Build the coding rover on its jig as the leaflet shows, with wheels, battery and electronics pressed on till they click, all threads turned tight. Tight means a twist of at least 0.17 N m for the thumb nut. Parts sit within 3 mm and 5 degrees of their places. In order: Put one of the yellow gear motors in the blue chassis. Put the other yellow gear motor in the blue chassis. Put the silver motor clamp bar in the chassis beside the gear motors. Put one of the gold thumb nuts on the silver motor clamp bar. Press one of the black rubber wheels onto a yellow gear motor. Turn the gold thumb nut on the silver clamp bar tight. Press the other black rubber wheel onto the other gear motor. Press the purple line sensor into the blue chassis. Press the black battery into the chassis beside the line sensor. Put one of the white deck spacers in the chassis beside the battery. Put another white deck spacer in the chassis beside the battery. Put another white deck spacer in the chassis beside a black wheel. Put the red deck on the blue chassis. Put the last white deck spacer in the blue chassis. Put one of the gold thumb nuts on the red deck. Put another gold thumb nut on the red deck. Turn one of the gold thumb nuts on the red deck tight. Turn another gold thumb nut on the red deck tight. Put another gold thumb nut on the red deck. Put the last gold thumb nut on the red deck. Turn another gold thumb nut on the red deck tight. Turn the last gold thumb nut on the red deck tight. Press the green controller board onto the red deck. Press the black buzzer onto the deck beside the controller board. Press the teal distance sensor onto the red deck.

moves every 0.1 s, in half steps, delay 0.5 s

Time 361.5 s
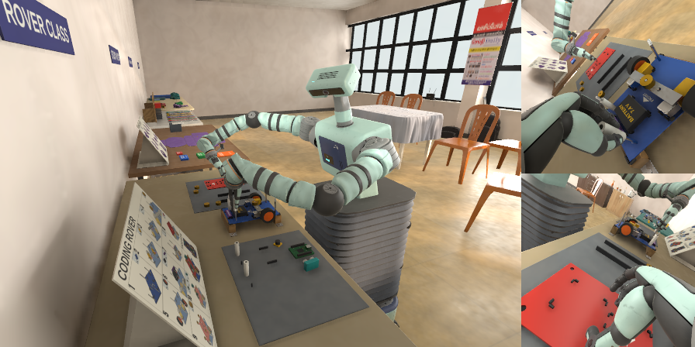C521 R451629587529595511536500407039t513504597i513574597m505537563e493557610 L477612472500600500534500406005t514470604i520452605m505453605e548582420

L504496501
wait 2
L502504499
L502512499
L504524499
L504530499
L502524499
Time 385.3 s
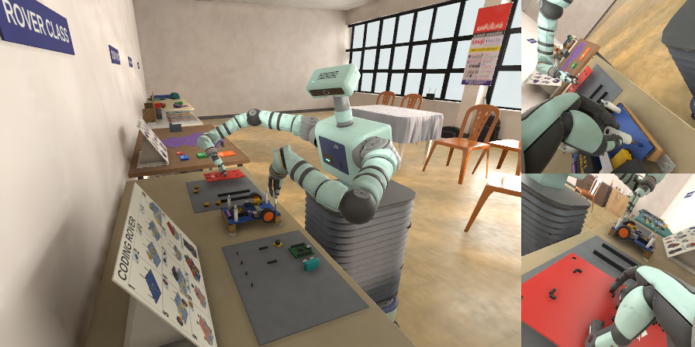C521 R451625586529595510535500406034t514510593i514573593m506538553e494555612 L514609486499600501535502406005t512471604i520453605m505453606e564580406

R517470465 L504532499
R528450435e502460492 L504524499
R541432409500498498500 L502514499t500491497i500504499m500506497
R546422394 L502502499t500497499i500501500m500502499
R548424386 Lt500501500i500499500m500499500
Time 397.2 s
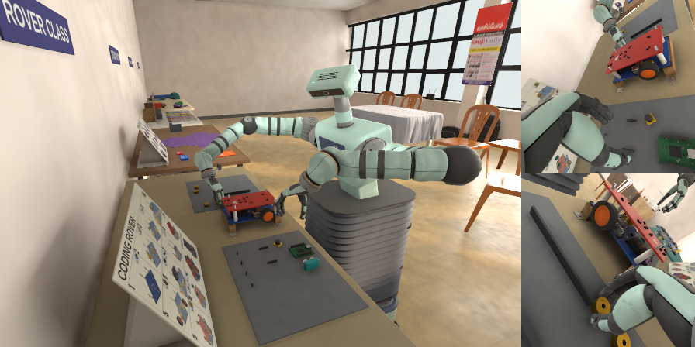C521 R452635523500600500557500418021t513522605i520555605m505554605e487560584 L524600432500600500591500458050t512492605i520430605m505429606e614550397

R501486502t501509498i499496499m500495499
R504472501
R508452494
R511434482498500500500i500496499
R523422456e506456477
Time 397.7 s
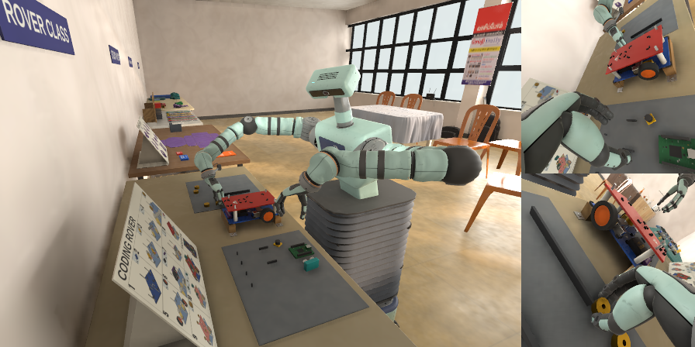C521 R452635523500600500557500418018t513523604i520554605m505554605e487560584 L524600432500600500591500458050t512492605i520430605m505429606e614550397

R538418429
R547416409
R554418398
R555426394
R555440394
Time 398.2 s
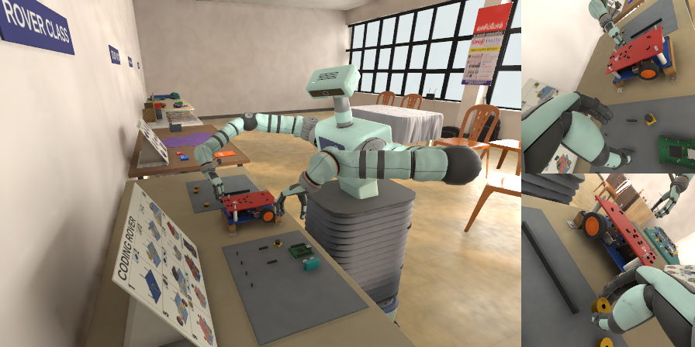C521 R454623520500600500557500418018t513523604i520554605m506554605e488551583 L524600432500600500591500458050t512492605i520430605m505429606e614549397

R551462399t501511497i499495498m499494497
R547484409t501512496m499493497
R535514434t501513496i499494498
R522534460i499495499
R512534484
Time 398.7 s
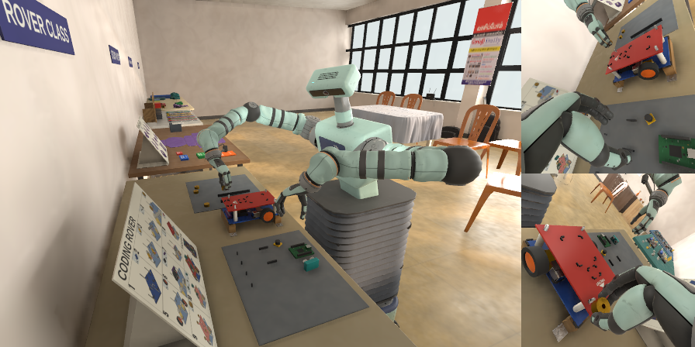C521 R467602492500600500557500418018t513523604i520554605m506554605e491541566 L524600431500600500591500458050t512492605i520430605m505429606e614550397

R504524499t501510498i499496499m500495498
R501512504t500508498
hold
Ri500497499m500496498
hold
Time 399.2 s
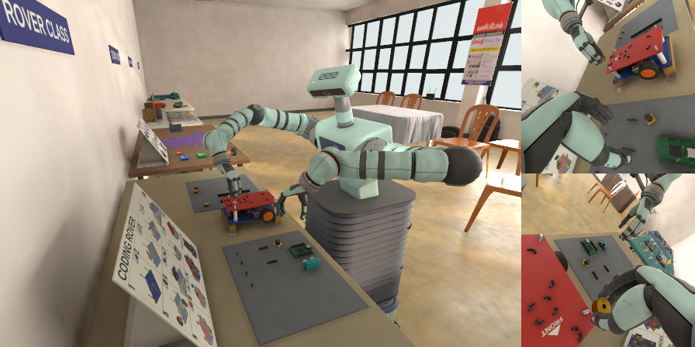C521 R476604473500600500557500418018t513524604i520554605m505554605e494545553 L524600431500600500591500458050t512492605i520430605m505429606e614550397

hold
hold
hold
R503496505
hold
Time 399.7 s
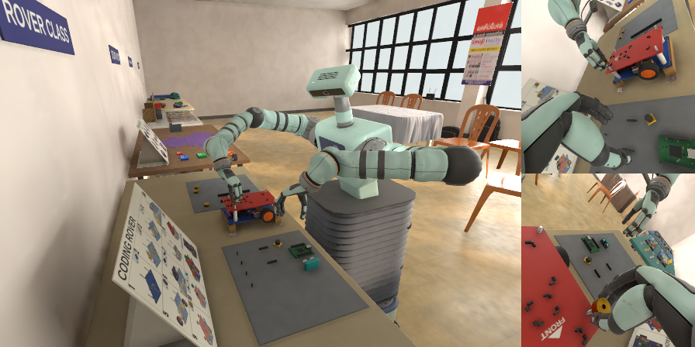C521 R476607472500600500557500418018t513523604i520554605m505554605e494546553 L524600431500600500591500458050t512492605i520430605m505429606e614550397

R501496504
hold
hold
R502506507
R502514511
R502512507
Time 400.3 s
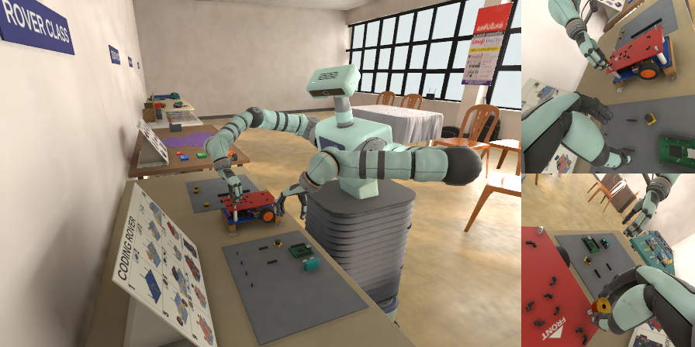C521 R476607473500600500557500418018t513523604i520554605m505554605e494546553 L524600431500600500591500458050t512492605i520430605m505429606e614550397

R502506500
R503504497
R503504497
R502508500
R501512504t501511497i499496499m500495498
Rt500509498i499497499m500495499
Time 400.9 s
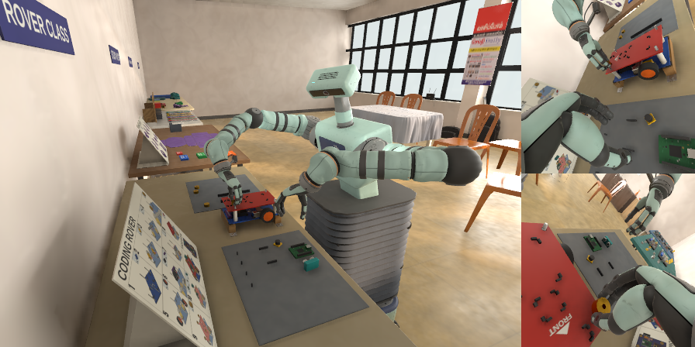C521 R476610474500600500557500418018t513523604i520554605m505554605e493547554 L524600431500600500591500458050t512492605i520430605m505429606e614550397

Ri499496499
Rt500510498i499495499m500493498
Rt500508498m500494498
R501498504t500510497i499494498m500493497
R501500504t501511497i499493498m500492497
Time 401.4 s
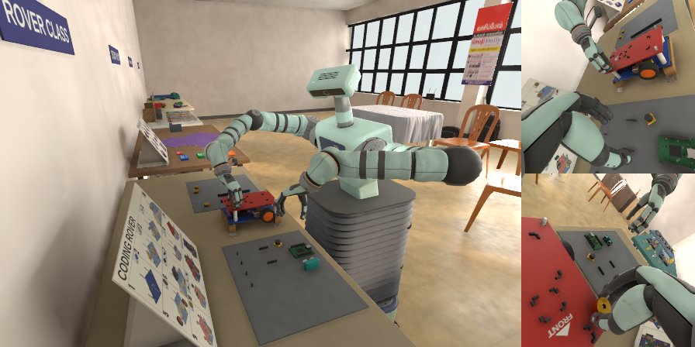C521 R476612473500600500557500418018t513524604i520554605m505554605e493549553 L524600431500600500591500458050t512492605i520430605m505429606e614550397

R499502504
hold
R500502502t500511497
R502502500
hold
R503502503
hold
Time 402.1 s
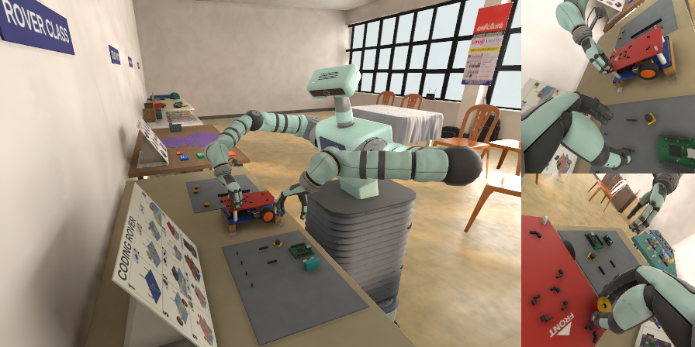C521 R476612473500600499557499418017t513524604i520554605m505554605e493549553 L524600431500600500591500458050t512492605i520430605m505429606e614550397

R505502505
R504502507
R502502507
R502502509
R500502508
hold
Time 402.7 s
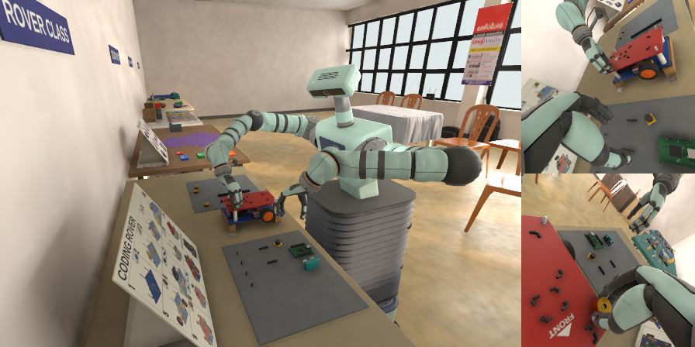C521 R476613473500600499557499418017t513524604i520553605m505554605e493549553 L524600431500600500591500458050t512492605i520430605m505429606e614550397

R499504506
R497504505
R499504504
R501504504502500500500
R501504504
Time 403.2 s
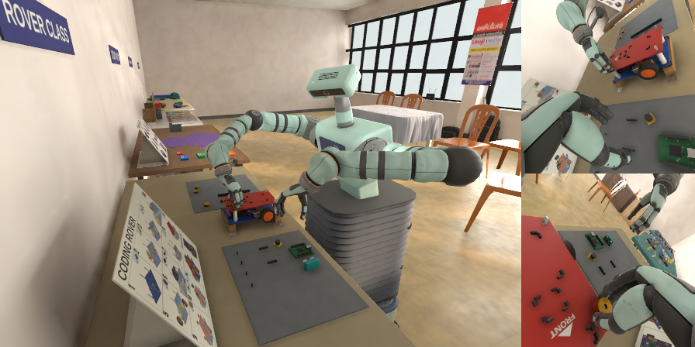C521 R477613473500600499557499418017t512524604i520553605m505554605e493549554 L524600431500600500591500458050t512492605i520430605m505429606e614550397

R501506504
hold
hold
R501500504
R501492504
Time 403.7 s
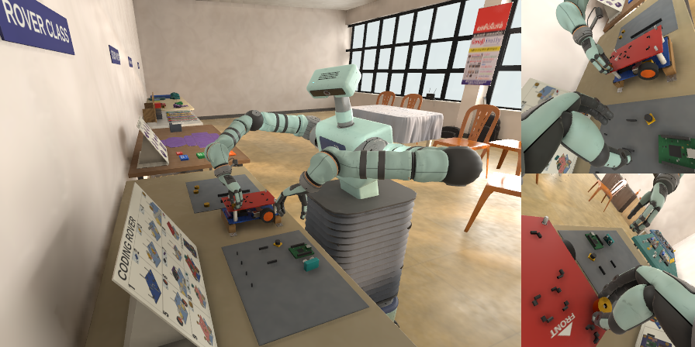C521 R476613473500600500557500418017t512525604i520554605m505554605e493549553 L524600431500600500591500458050t512492605i520430605m505429606e613550397

R501480504
R501468504
R503468505
R503476503
hold
Rt501508498i499497499m500495498
R501498502
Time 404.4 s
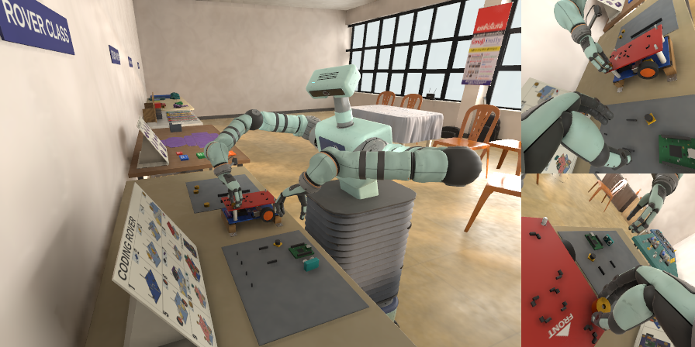C521 R476610473500600500557500418018t513524604i520553605m505554605e493547553 L524600431500600500591500458050t512492605i520430605m505429606e614550397

hold
hold
R507500506500498500500
R509506504498496500500
R506506501
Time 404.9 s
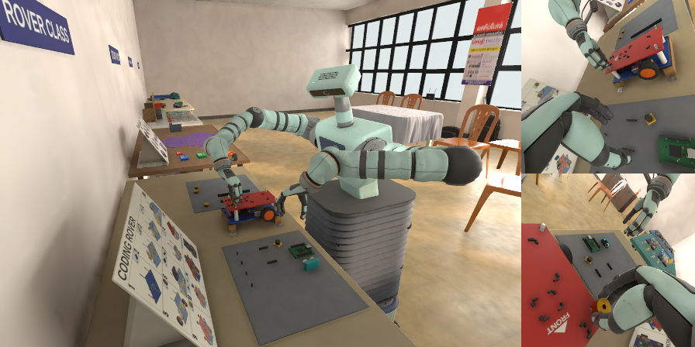C521 R476607473500600500557500418018t513523604i520553605m505554605e494546553 L524600431500600500591500458050t512492605i520430605m505429606e614550397

R502504499
R502504499
R502502499
R502500500
R501500504
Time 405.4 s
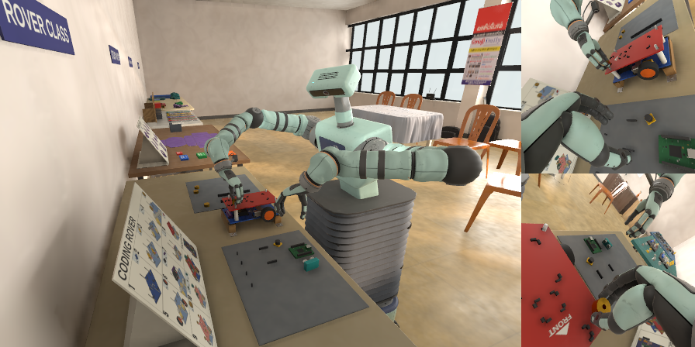C521 R477608473500600500559499419018t513523604i520553605m505554605e493547553 L524600431500600500591500458050t512492605i520430605m505429606e614550397

R501498504
R501498502
R504498501
R506498501
hold
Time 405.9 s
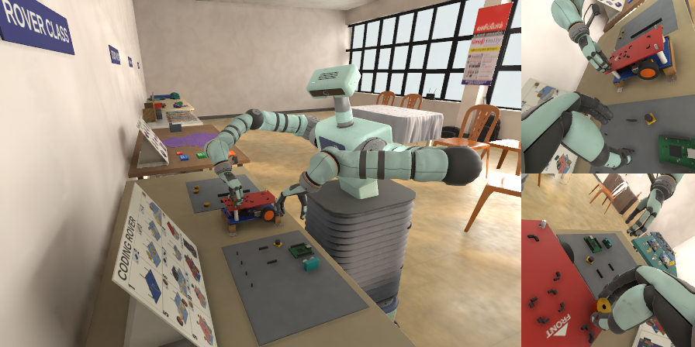C521 R477610472500600499559499419018t513523604i519553605m505554605e494548553 L524600431500600500591500458050t512492605i520430605m505429606e614550397

hold
R505498505t499509498i500497499
hold
R503498505
Rt501510497
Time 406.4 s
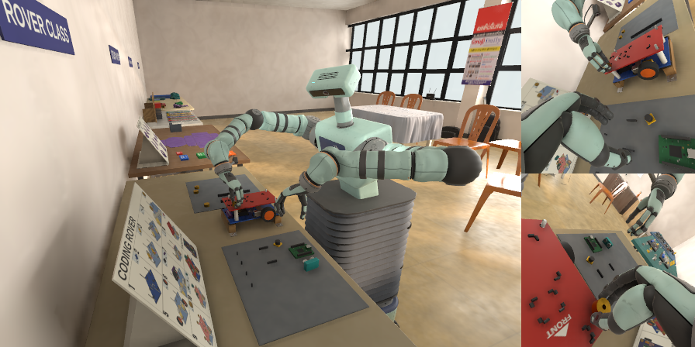C521 R477610472500600500559499419018t513523604i519553605m505553605e494548552 L524600431500600500591500458050t512492605i520430605m505429606e614550397

R501498506m500494498
hold
R499498504t502510498
hold
R501496502
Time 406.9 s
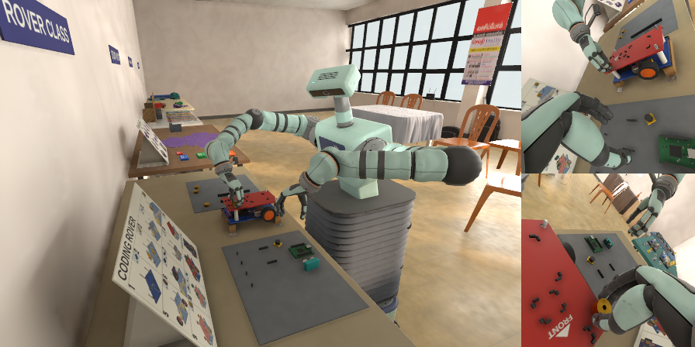C521 R477610472500600499559499419018t511523604i520553605m505554605e493548553 L524600431500600500591500458050t512492605i520430605m505429606e614550397

R504498501t501508498m500494498
R504500501
R503502503
hold
hold
